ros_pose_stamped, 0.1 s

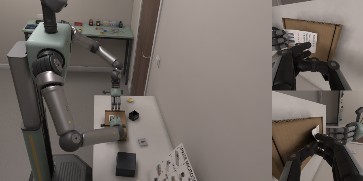R 421 -76 124, -2 89 -45, -1 45 89, 0, tips 0 -9 145, 23 3 146, 0 6 147, -23 2 145. L 433 62 123, 2 -48 -87, 0 87 -48, 0, tips 0 -27 105, 23 -24 146, 0 -25 147, -23 -24 147. Base. Camera 314 -1155 1158, 17 80 -58, 99 -12 12
right_pose: {position: {x: 0.4213, y: -0.0762, z: 0.1242}, orientation: {x: 0.008, y: -0.851, z: -0.526, w: 0.008}}
right_gripper: {position: 0.0000}
right_thumb: {thumb_x: 0.0000, thumb_y: -0.0086, thumb_z: 0.1447}
right_index: {index_x: 0.0230, index_y: 0.0030, index_z: 0.1455}
right_middle: {middle_x: 0.0000, middle_y: 0.0063, middle_z: 0.1471}
right_ring: {ring_x: -0.0230, ring_y: 0.0018, ring_z: 0.1455}
left_pose: {position: {x: 0.4334, y: 0.0622, z: 0.1227}, orientation: {x: -0.003, y: 0.968, z: -0.250, w: 0.011}}
left_gripper: {position: 0.0000}
left_thumb: {thumb_x: 0.0000, thumb_y: -0.0266, thumb_z: 0.1047}
left_index: {index_x: 0.0230, index_y: -0.0244, index_z: 0.1464}
left_middle: {middle_x: 0.0000, middle_y: -0.0248, middle_z: 0.1466}
left_ring: {ring_x: -0.0230, ring_y: -0.0244, ring_z: 0.1466}
base: {forward: 0.0000, left: 0.0000, turn_left: 0.000}

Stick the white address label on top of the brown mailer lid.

right_pose: {position: {x: 0.4220, y: -0.0725, z: 0.1124}, orientation: {x: 0.008, y: -0.879, z: -0.477, w: 0.007}}
right_thumb: {thumb_x: 0.0000, thumb_y: -0.0050, thumb_z: 0.1426}
right_index: {index_x: 0.0230, index_y: 0.0032, index_z: 0.1453}
right_middle: {middle_x: 0.0000, middle_y: 0.0015, middle_z: 0.1451}
right_ring: {ring_x: -0.0230, ring_y: 0.0013, ring_z: 0.1455}
left_pose: {position: {x: 0.4344, y: 0.0471, z: 0.0980}, orientation: {x: 0.001, y: 0.968, z: -0.251, w: 0.014}}
left_thumb: {thumb_x: 0.0000, thumb_y: -0.0264, thumb_z: 0.1030}
left_index: {index_x: 0.0230, index_y: -0.0243, index_z: 0.1464}
left_middle: {middle_x: 0.0000, middle_y: -0.0249, middle_z: 0.1466}
left_ring: {ring_x: -0.0230, ring_y: -0.0242, ring_z: 0.1466}
base: {forward: 0.0000, left: 0.0001, turn_left: 0.000}
